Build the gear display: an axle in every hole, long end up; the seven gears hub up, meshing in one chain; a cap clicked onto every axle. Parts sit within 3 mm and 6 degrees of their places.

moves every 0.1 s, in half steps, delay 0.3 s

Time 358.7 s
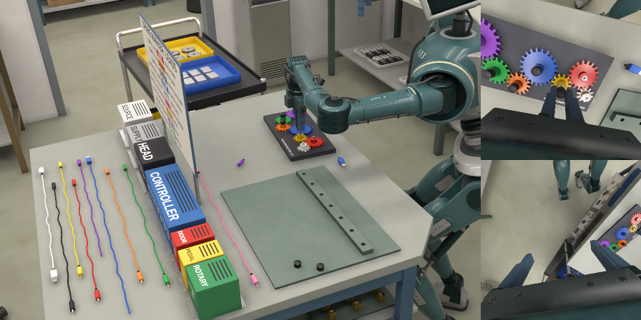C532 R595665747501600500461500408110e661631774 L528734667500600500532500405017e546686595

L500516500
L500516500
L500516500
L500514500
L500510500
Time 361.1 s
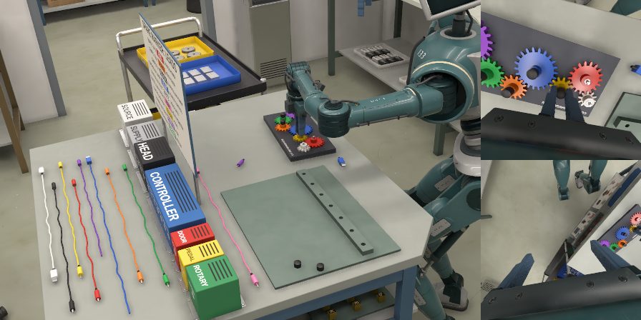C532 R595665747501600500461500408110e661631774 L528739667500600500532500405017e546688595

hold
L500504500
L500508500500500500510
hold
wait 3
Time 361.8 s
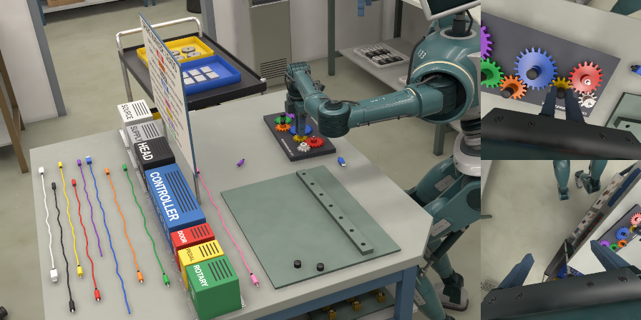C532 R595665747501600500461500408110e661631774 L528739667500600500532500405017e546689595

hold
L500482498500500500505
L499464494
L497458470
L493466443
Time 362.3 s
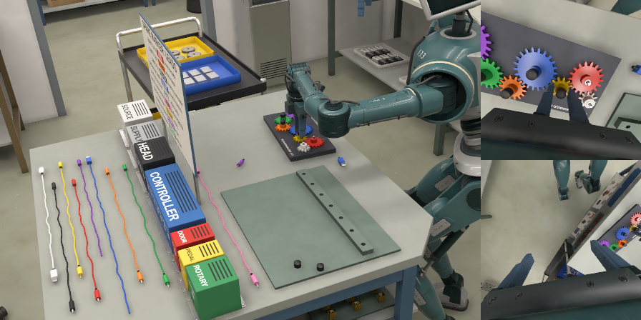C532 R595665747501600500461500408110e661631774 L528739667500600500532500405031e546689595

L491480418e525488432
L491490401e534492420
L491496395e544496414
L489500392
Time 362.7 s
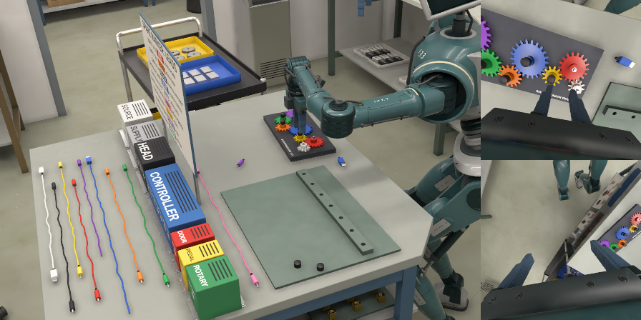C532 R595665747501600500461500408110e661631774 L527731659500600500532500405032e547686589

L488500390
L488500390
L490500390
L490500390
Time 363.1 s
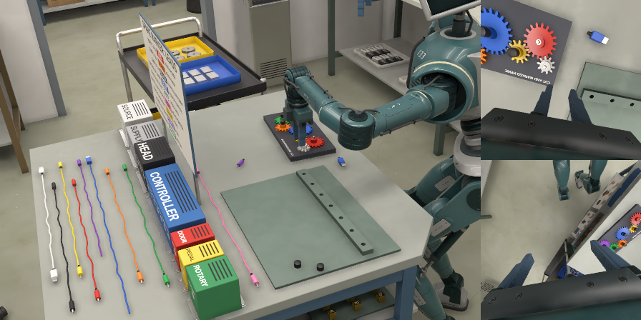C532 R595665747501600500461500408110e661631774 L525730635500600501532501405032e557685571

L488500390
L488502390
L488500390
L488500390
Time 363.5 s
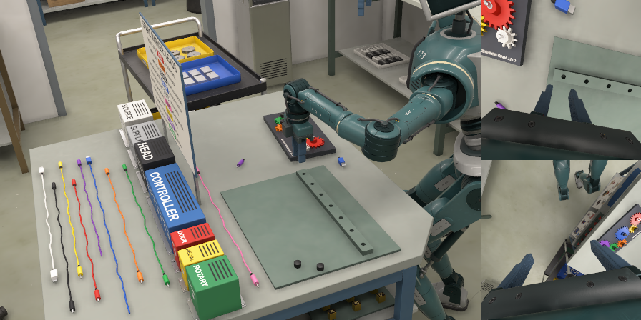C532 R595665747501600500461500408110e661631774 L523730611500600500531501405032e569686556

L488500390
L488500390
L488500390
L488500390
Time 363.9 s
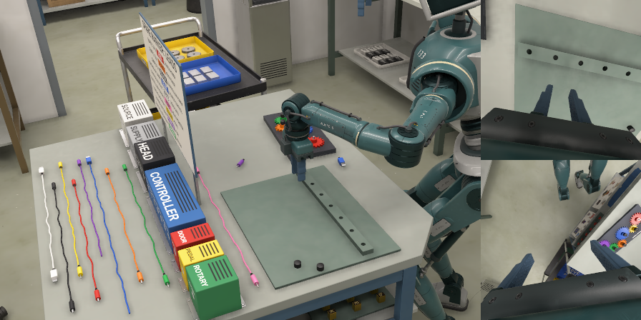C532 R595665747501600500461500408110e661631774 L521730587500600501531501405032e581685547

L488500390
L490500390
L490500390
L488500390
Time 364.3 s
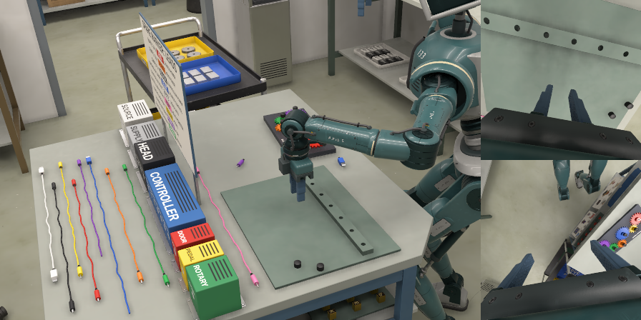C532 R595665747501600500461500408110e661631774 L518730563500600501532501405032e589685543

L487502392498500501500
L487506392
L488514404
L490522421
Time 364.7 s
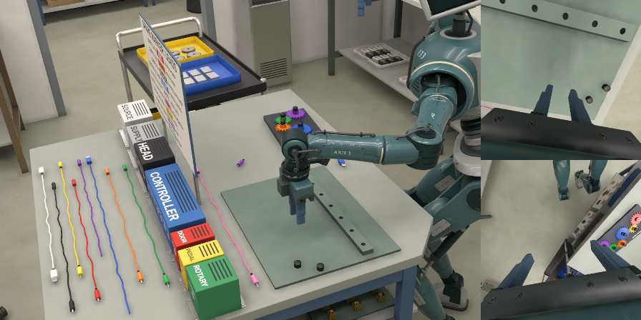C532 R595665747501600500461500408110e661631774 L516730539500600501532501405032e590685543

L492528447
L495532468
L497528487
L497516497
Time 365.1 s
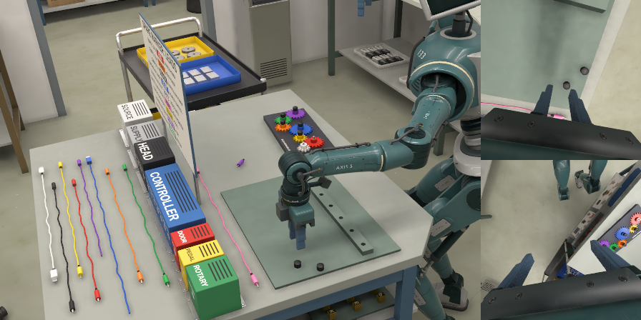C532 R595665747501600500461500408110e661631774 L514734520500600501532501405032e585685545

L498508501
hold
L500500500
hold
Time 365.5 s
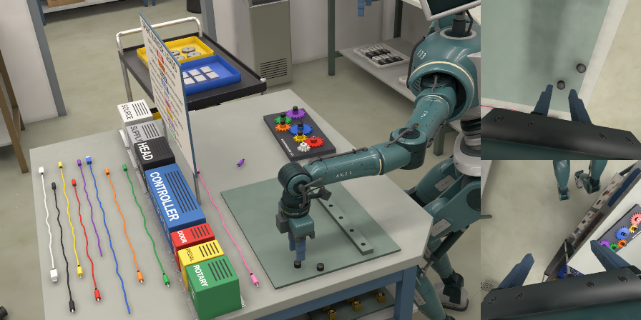C532 R595665747501600500461500408110e661631774 L514739517500600500532500405032e583686546

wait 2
L500514498
L502526499
L502532500
L500528500
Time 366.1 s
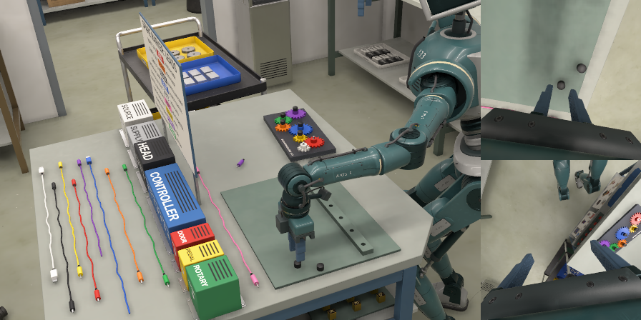C532 R595665747501600500461500408110e661631774 L514739517500600500532500405032e583686546

L500522500
L500514500
hold
hold
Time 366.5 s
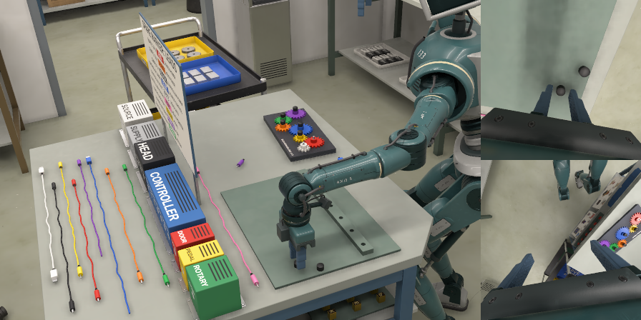C532 R595665747501600500461500408110e661631774 L514745517500600500532500405032e583687546

L500500500500500500468
hold
hold
hold
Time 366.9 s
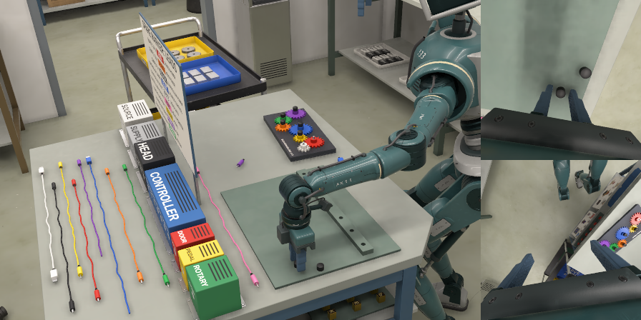C532 R595665747501600500461500408110e661631774 L514746517500600500532500405031e583687546

hold
hold
L500482500
L500460502
L503442511
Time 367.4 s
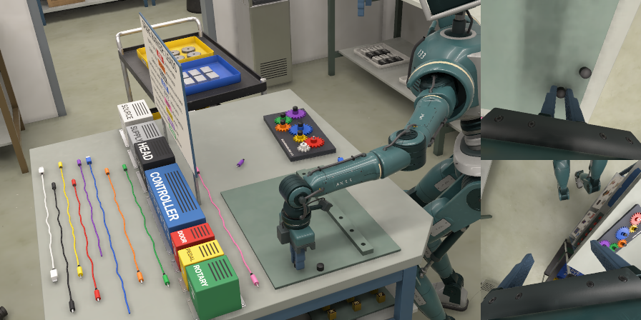C532 R595665747501600500461500408110e661631774 L514747517500600500532500405017e583687546

L506434526
L509440554
L513454579
L517474597
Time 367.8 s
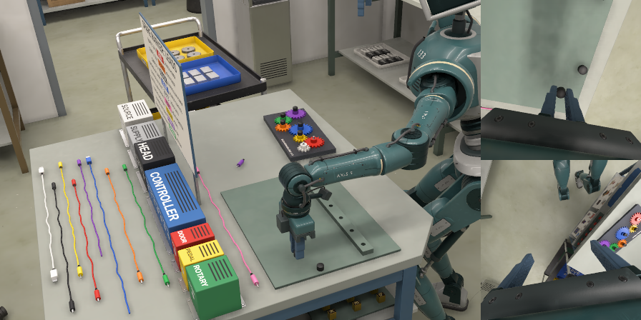C532 R595665747501600500461500408110e661631774 L514737519500600500532500405017e584686546

L519492606
L519500608
L518502610
L520502610
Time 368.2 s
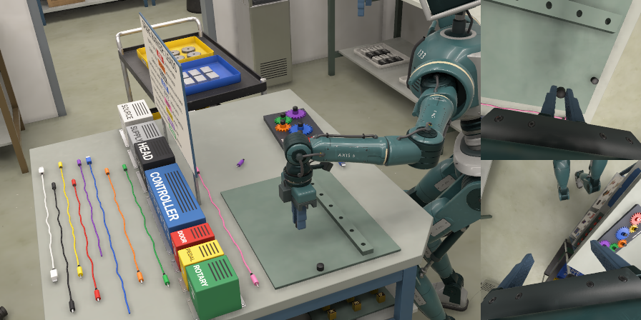C532 R595665747501600500461500408110e661631774 L517729536499600499532499405017e591684543

L520502610502500499500
L518502610
L518502610
L518500610
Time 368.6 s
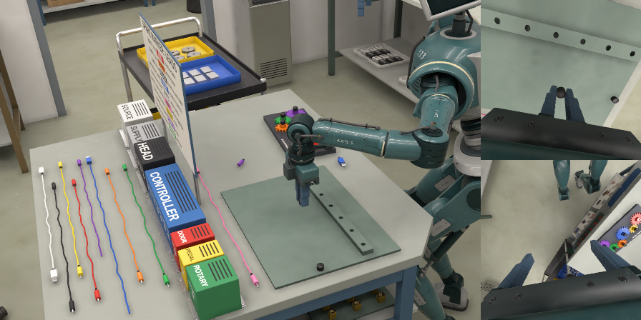C532 R595665747501600500461500408110e661631774 L521729559499600499532499405017e594684541

L520500610
L521502608
L519500608
Re500500500 L519500608e444506534
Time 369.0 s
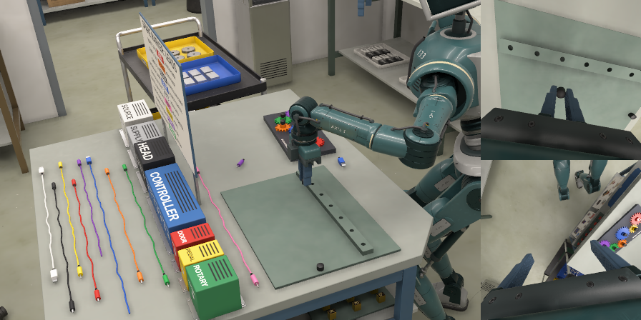C532 R595665747501600500461500408110e661631774 L525729583499600499532499405017e589684543

L519500608
L519498608
L519502606
L519502606
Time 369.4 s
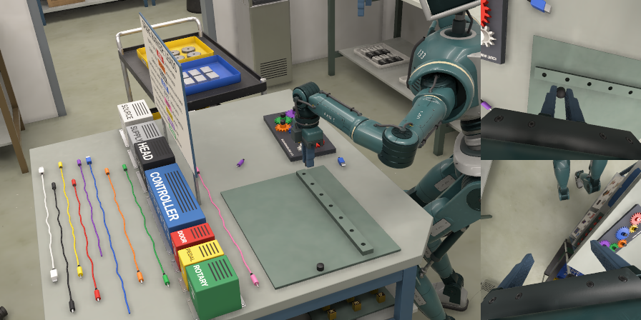C532 R595665747501600500461500408110e661631774 L529729607500600499532499405017e578687549

L519500608
L519500608e441502574
L518500603e446498577
L516504595e455498575
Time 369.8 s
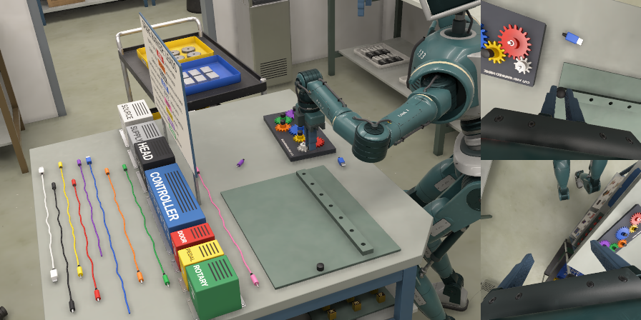C532 R595665747501600500461500408110e661631774 L533729630500600499532499405017e564689561

L513510579
L510514560
L508520541
L505518522
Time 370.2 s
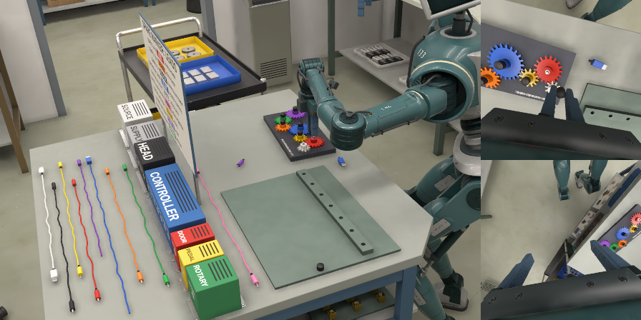C532 R595665747501600500461500408110e661631775 L537729652500600499532499405017e552689578

L502514507
L500508502
hold
hold
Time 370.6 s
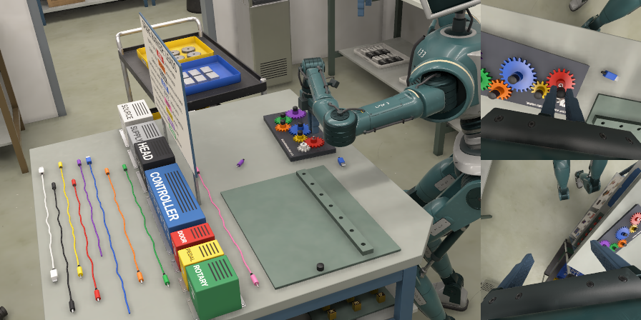C532 R595666747501600500461500408110e661631775 L538733659499600500532500405017e549691586

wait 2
L500504498
L500510498
L500514500500500498500
L500516500
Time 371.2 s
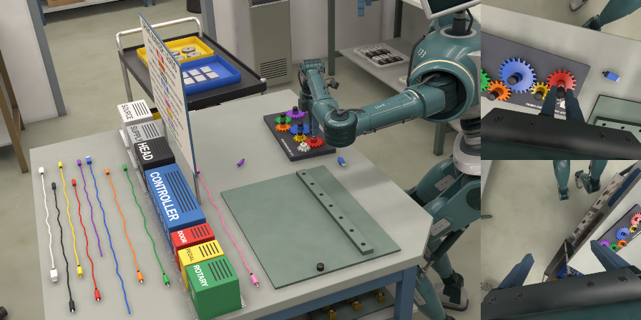C532 R595665747501600500461500408110e661631775 L538734659499600500532500405017e549691587

L500518500
L500516500
hold
hold
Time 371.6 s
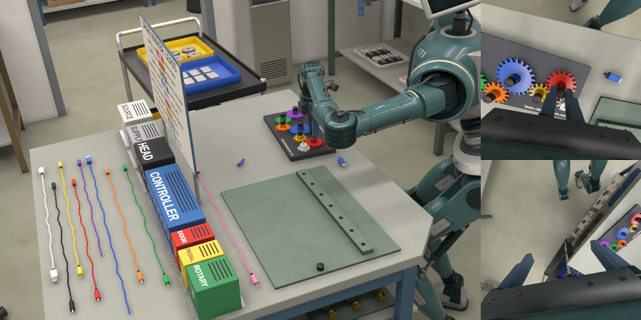C532 R595665747501600500461500408110e661631775 L538737659500600500532500405017e549692586

L500504500
L500508500
L500514500
L500518500500500500500
L500524500
hold
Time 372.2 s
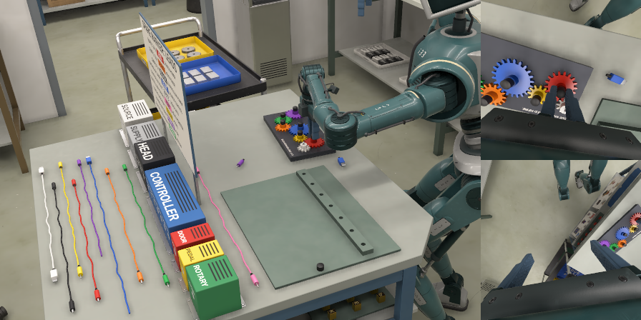C532 R595665747501600500461500408110e661630775 L538738659500600500532500405017e549693586

hold
hold
L500512500
L500506500
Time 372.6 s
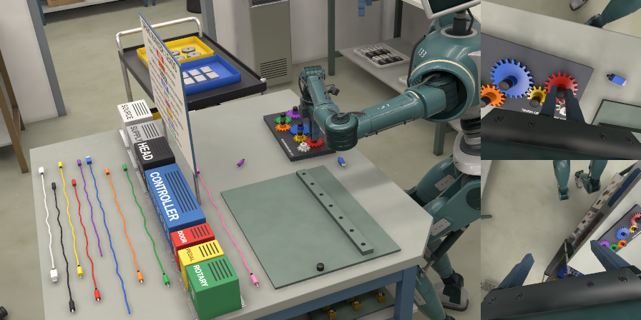C532 R595665747501600500461500408110e661630775 L538740659500600500532500405018e549694586

L500500500
L500494500
hold
L500496500
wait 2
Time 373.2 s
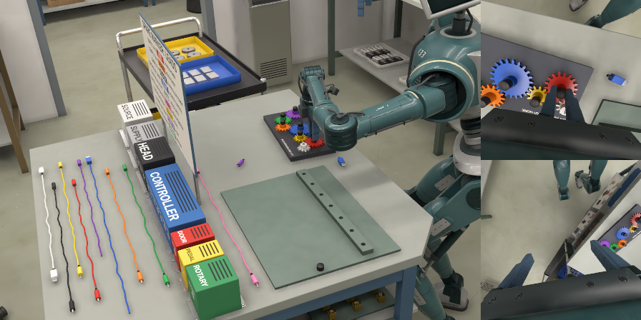C532 R595666747501600500461500408110e661631775 L538739659500600500532500405017e549694586

hold
L500502500
L500506500500500500510
L500506500
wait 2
